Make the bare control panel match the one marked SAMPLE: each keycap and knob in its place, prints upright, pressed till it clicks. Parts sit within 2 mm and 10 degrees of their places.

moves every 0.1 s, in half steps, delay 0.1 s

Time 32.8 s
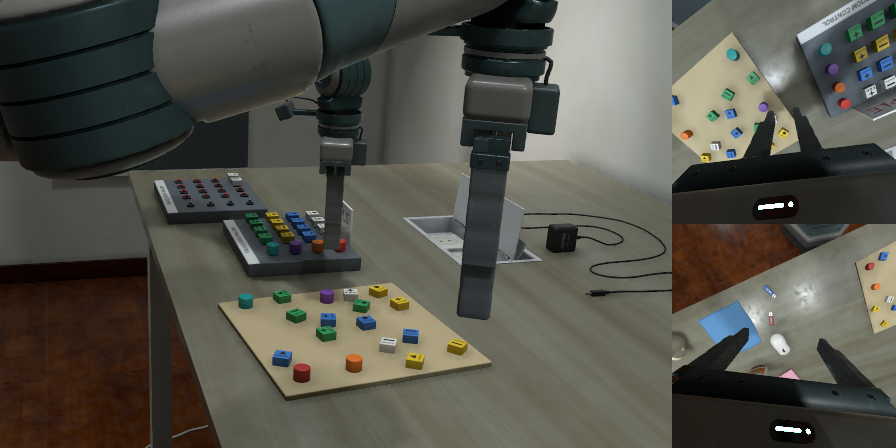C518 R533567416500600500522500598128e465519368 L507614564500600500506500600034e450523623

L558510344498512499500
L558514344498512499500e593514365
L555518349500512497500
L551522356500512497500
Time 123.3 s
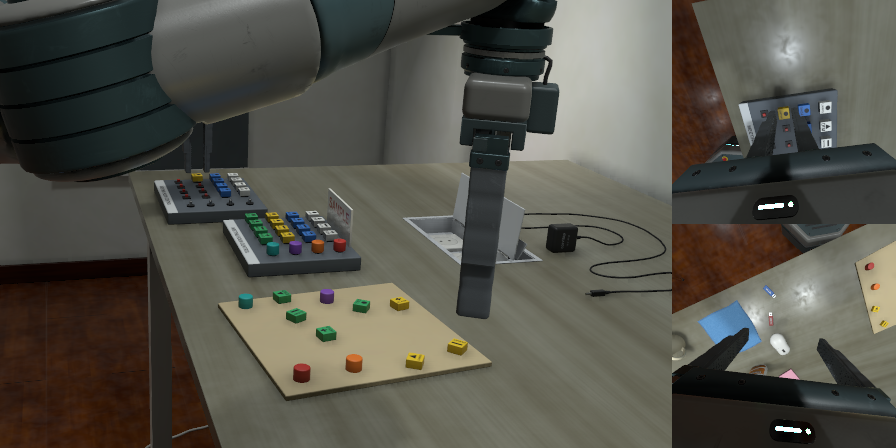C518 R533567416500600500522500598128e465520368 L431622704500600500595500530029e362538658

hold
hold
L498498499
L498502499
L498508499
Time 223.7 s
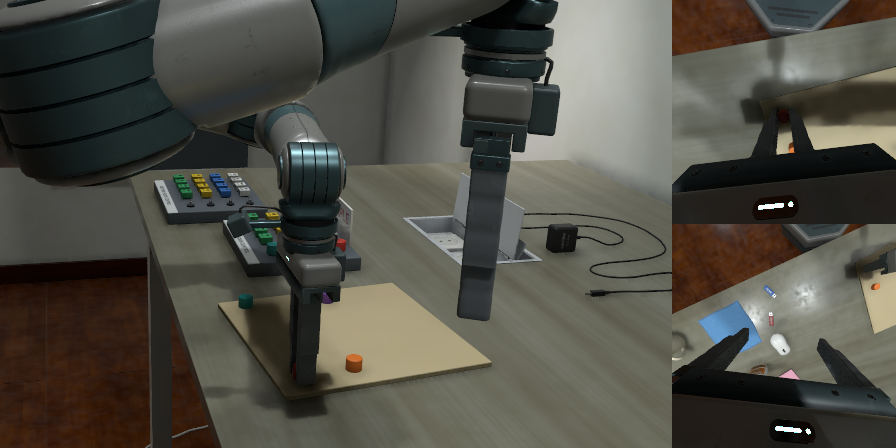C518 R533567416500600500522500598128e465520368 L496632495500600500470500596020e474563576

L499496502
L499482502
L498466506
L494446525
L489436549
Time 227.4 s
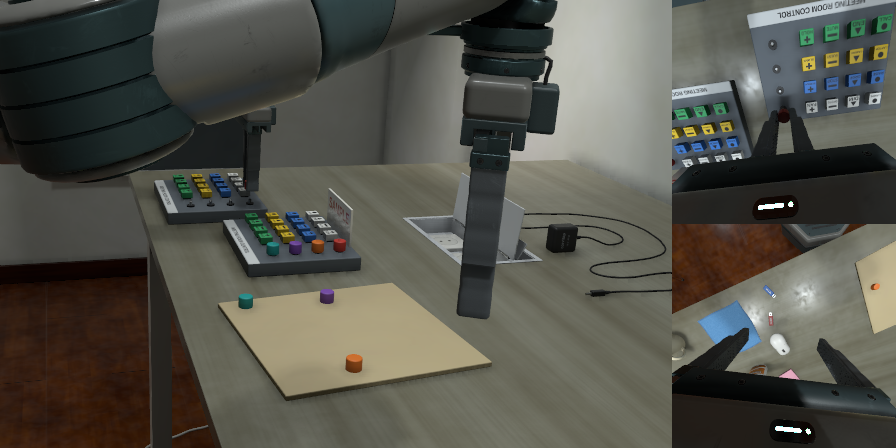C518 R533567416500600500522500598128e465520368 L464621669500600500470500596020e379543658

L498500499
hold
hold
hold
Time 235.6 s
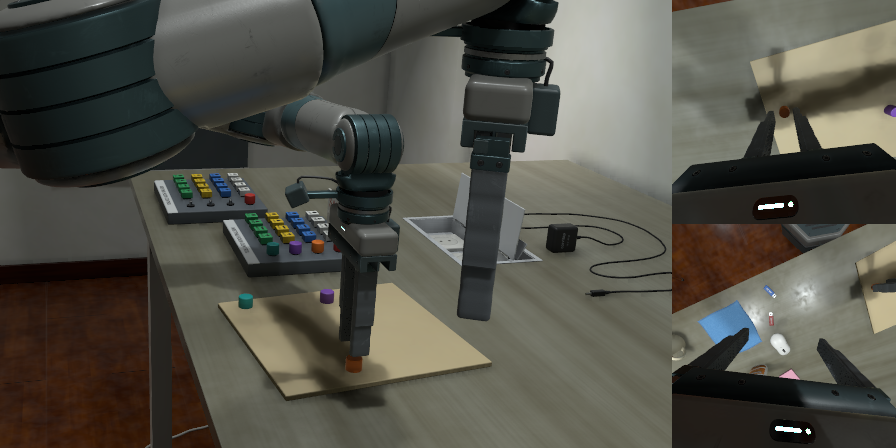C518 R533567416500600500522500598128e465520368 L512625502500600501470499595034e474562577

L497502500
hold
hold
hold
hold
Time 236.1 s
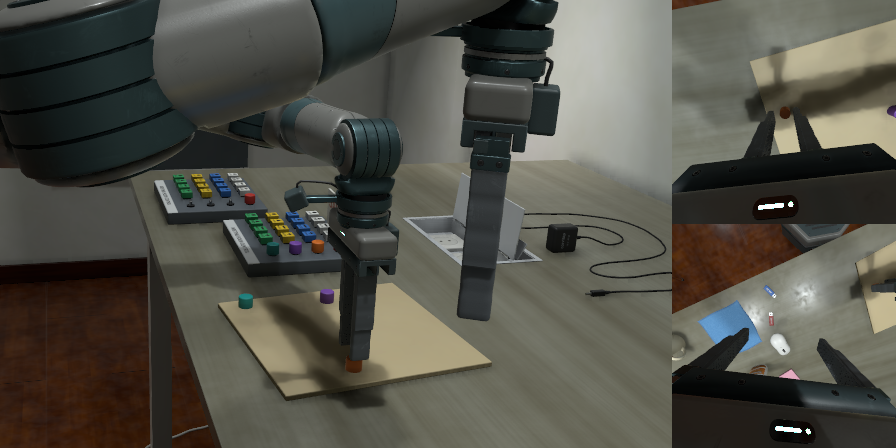C518 R533567416500600500522500598128e465520368 L512626502500600500470500596034e474563577

hold
L498498503
L498500506
hold
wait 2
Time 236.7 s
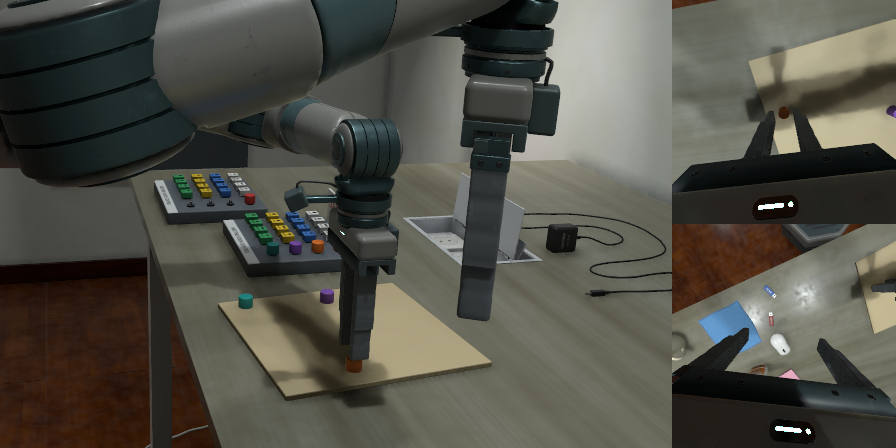C518 R533567416500600500522500598128e465520368 L512626502500600500470500596034e474563578

hold
L500510503
L502520504
L502530504
L500530503e497512498
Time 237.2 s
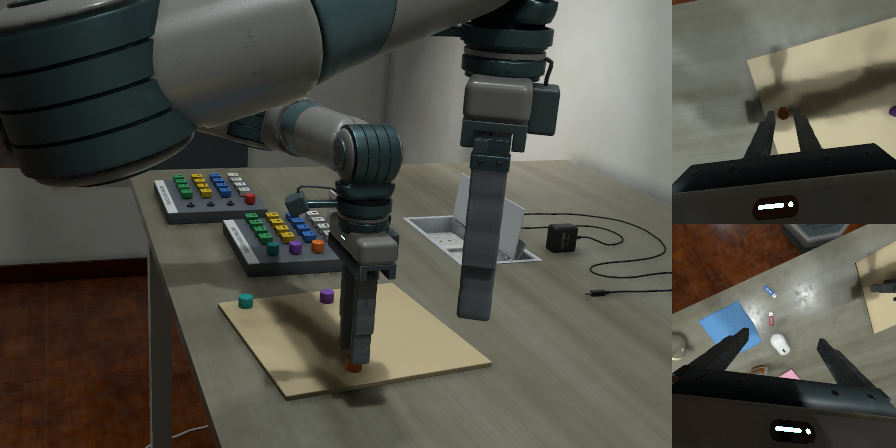C518 R533567416500600500522500598128e465520368 L512629503500600500470500596034e473565578

L499522502
L497512500
hold
L497500500500500500466
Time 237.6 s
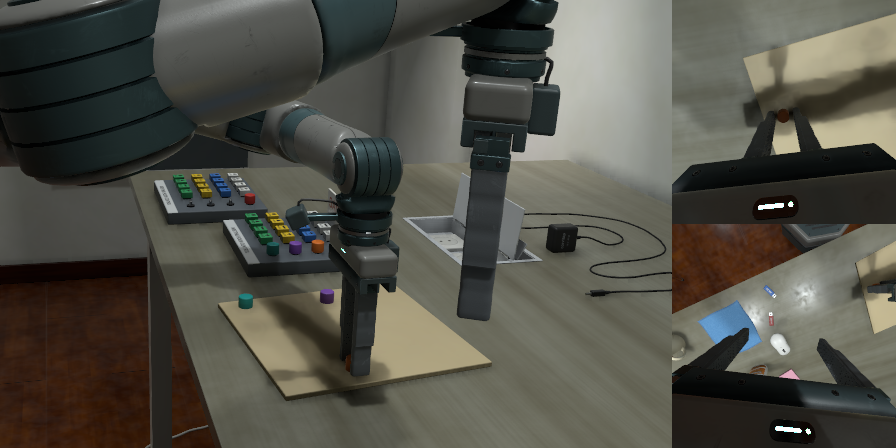C518 R533567416500600500522500598128e465520368 L513632503500600500470500596034e473565578

hold
L498498503
hold
L498496503
L499482502
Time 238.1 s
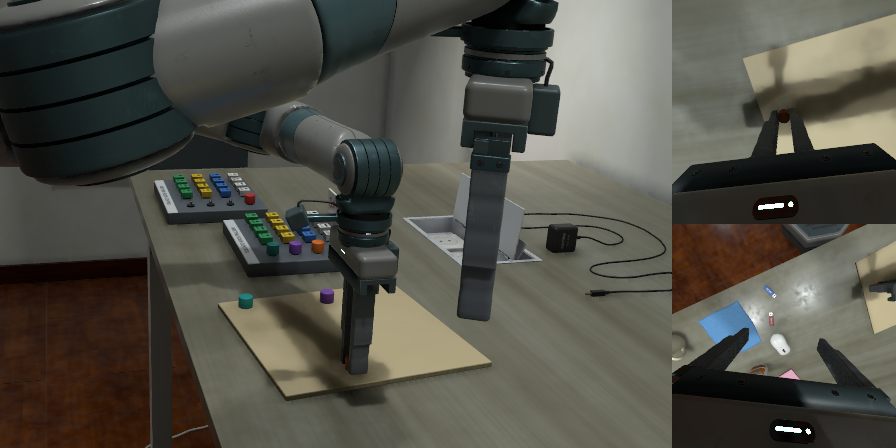C518 R533567416500600500522500598128e465520368 L512632503500600500470499596020e473565578

L496466505
L491446523
L482436549
L471434583
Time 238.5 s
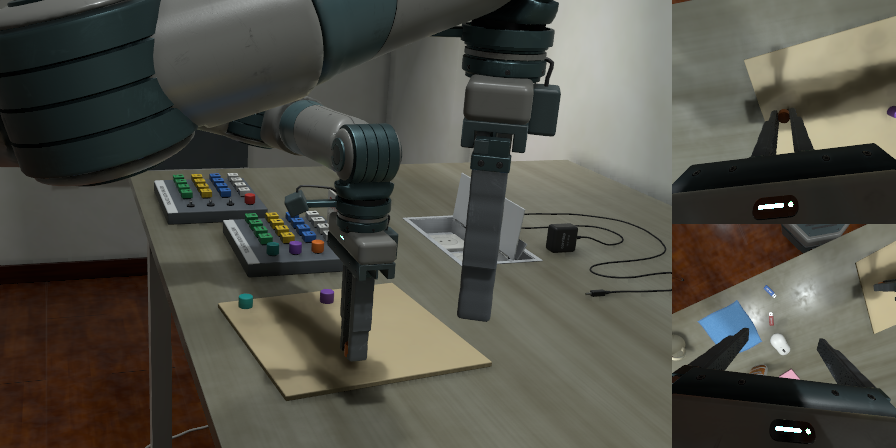C518 R533567416500600500522500598128e465520368 L511625506500600500470500595020e473562581

L458438611
L449450636e449472629
L443456652
L440464662
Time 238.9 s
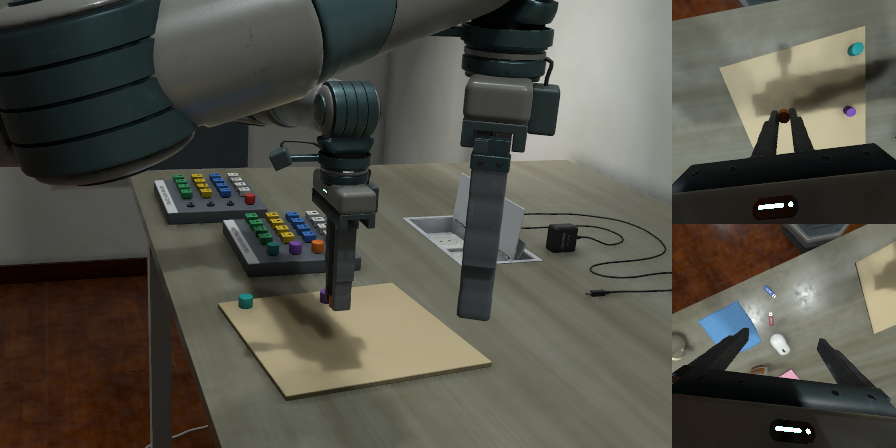C518 R533567416500600500522500598128e465520368 L504616526501600500470500595020e465557602

L437470665
L439478666
L438482668
L438486668
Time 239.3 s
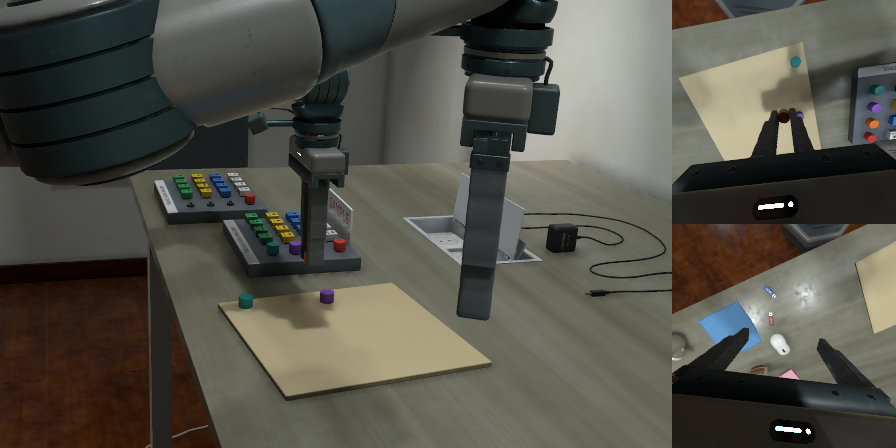C518 R533567416500600500522500598128e465520368 L494612554500600500470500596020e449555625

L438486668e374478610
L436488667e364474603
L438490665
L437494665
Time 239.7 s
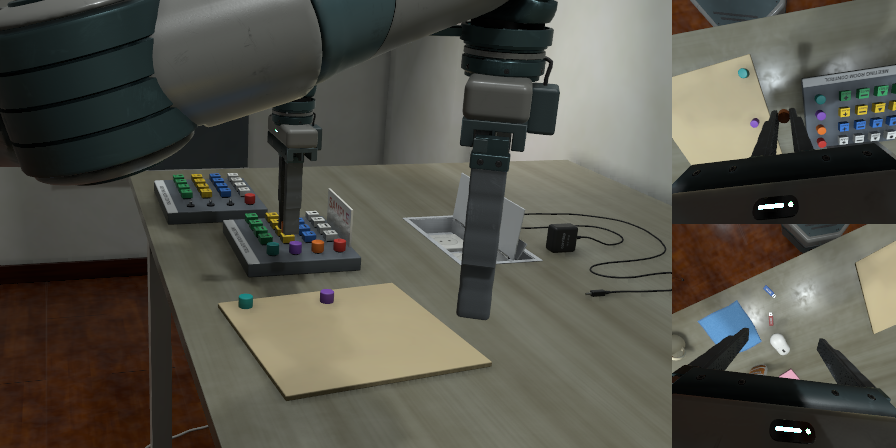C518 R533567416500600500522500598128e465520368 L484610582500600500470500596020e426551643

L438496665
L438498665
L439500666
L438502668
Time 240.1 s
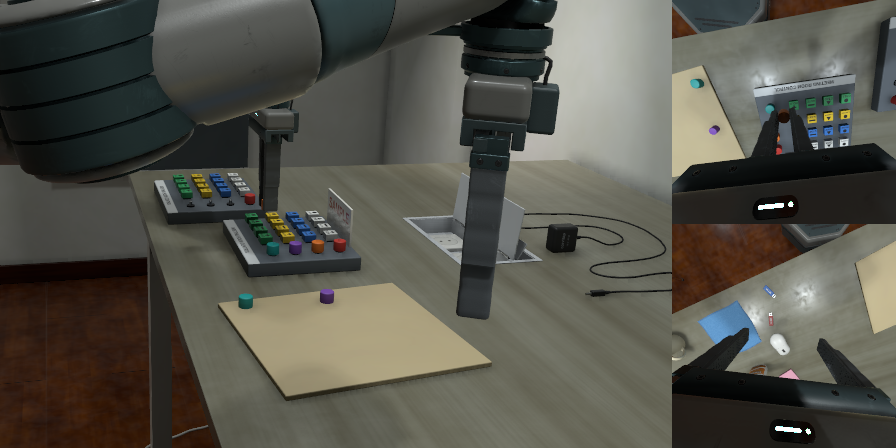C518 R533567416500600500522500598128e465520368 L474610610500600500470500596020e401547654

L437504665
L437506665
L439508664
L441512658
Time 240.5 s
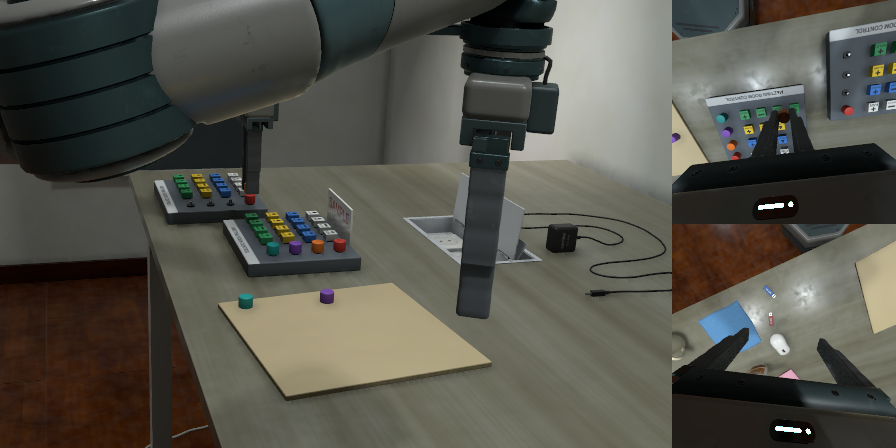C518 R533567416500600500522500598128e465520368 L464611638500600499470501596020e381543658

L446516647
L452522629
L459528606
L473532570
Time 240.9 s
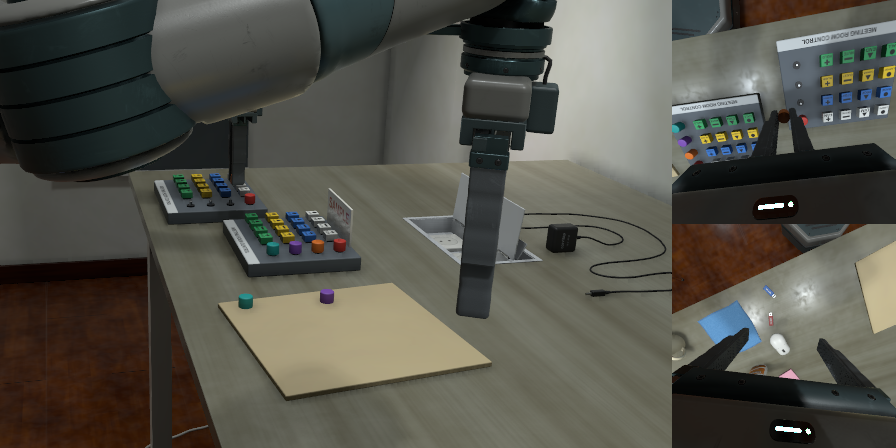C518 R533567416500600500522500598128e465520368 L456615661500600499470501596020e371540658

L483532537
L493524512
L496516502
hold
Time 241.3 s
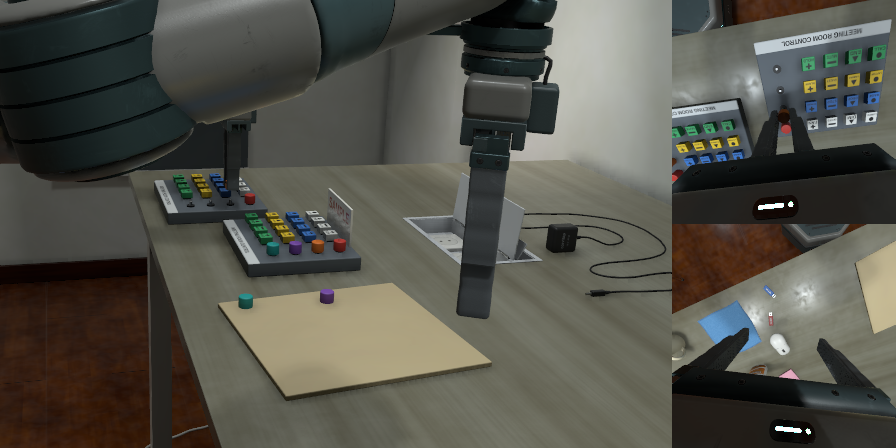C518 R533567416500600500522500598128e465520368 L454620666500600500470500596020e370540658

hold
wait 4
L499496494
hold
hold
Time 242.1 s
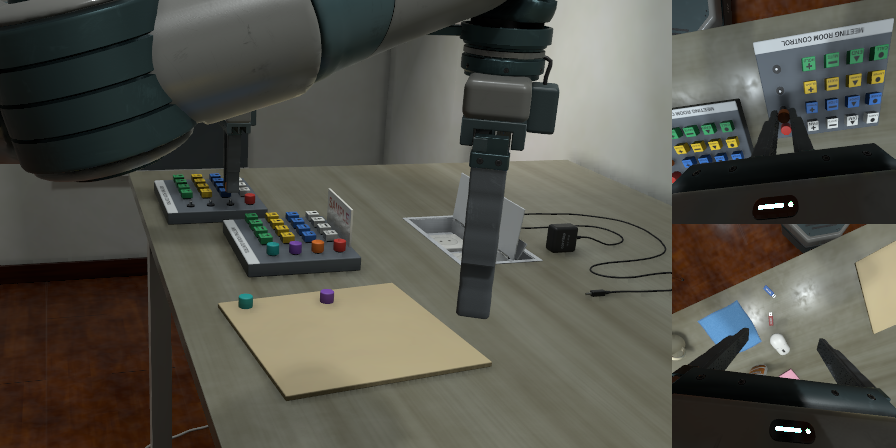C518 R533567416500600500522500598128e465520368 L454621665500600500470500595020e370540658

hold
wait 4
L498508499
L498520499
L498524499
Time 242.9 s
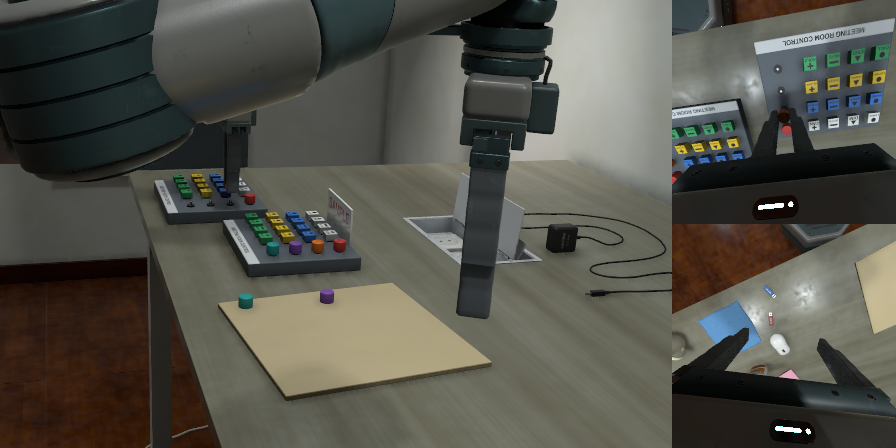C518 R533567416500600500522500598128e465520368 L454621665500600500470500595020e370541658

L498522499
L498516499
L498512499
L498508499
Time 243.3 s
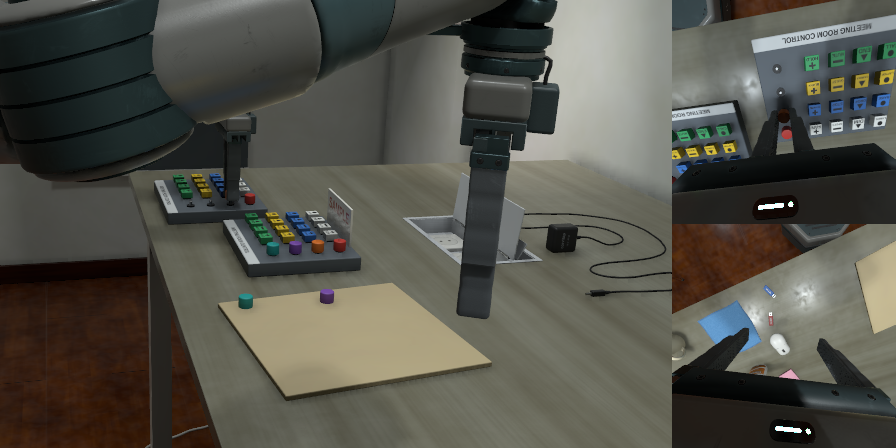C518 R533567416500600500522500598128e465520368 L454625665500600500470500595020e371541658

hold
hold
hold
hold
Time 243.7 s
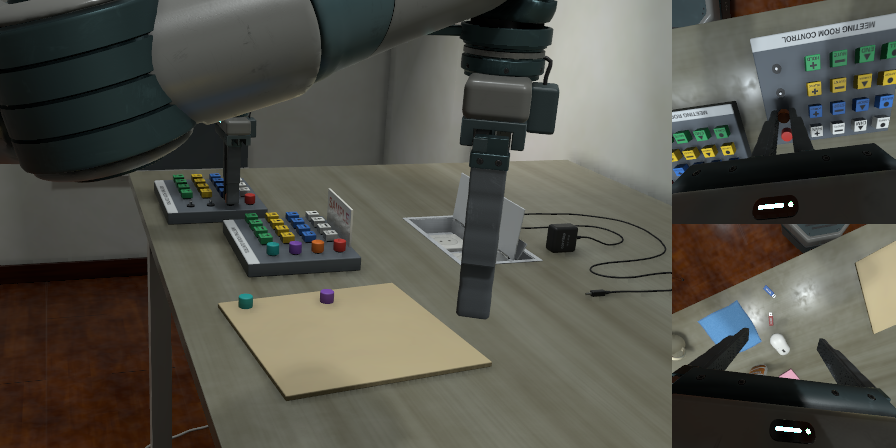C518 R533567416500600500522500598128e465520368 L454626665500600500470500595020e371541658

L498496499501500498510
L498496499501500498508
L498494499
L497478498500500500500
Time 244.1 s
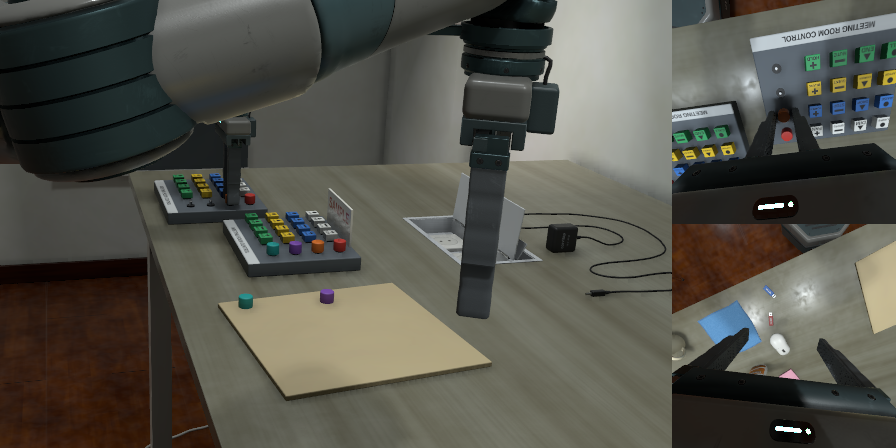C518 R533567416500600500522500598128e465520368 L454626665500600501470500595028e371541658

L500462497
L497464498
hold
L497490498
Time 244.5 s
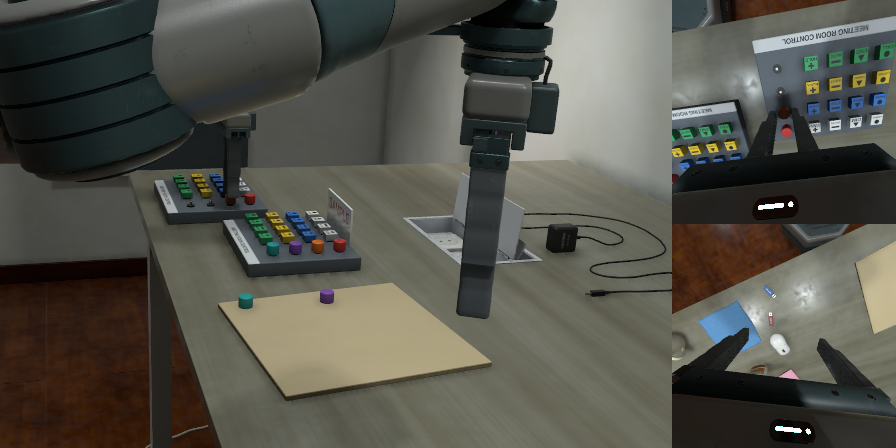C518 R533567416500600500522500598128e465520368 L454622665500600500470500595028e370540658

hold
L498496499500500500481
hold
hold
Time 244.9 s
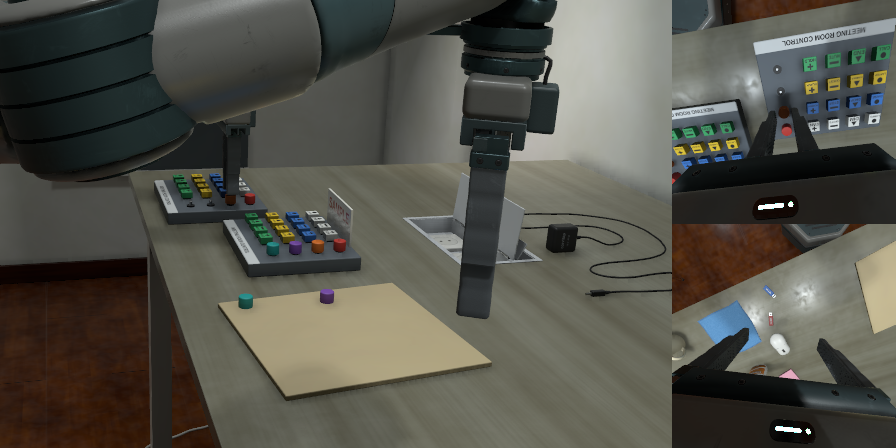C518 R533567416500600500522500598128e465520368 L454621665500600500470500596010e370540658

hold
L500498497
L500504497
L500512497
L498516499
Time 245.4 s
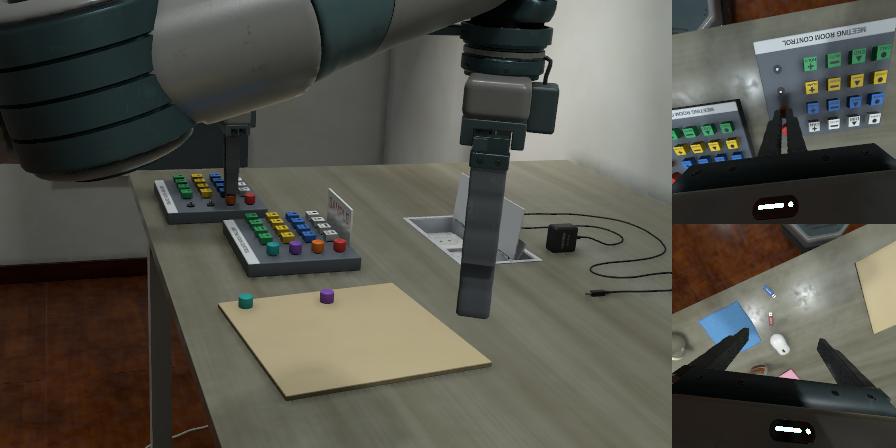C518 R533567416500600500522500598128e465520368 L454622665500600500470500595009e370540658

L498518499
L497516498
L498520499
hold
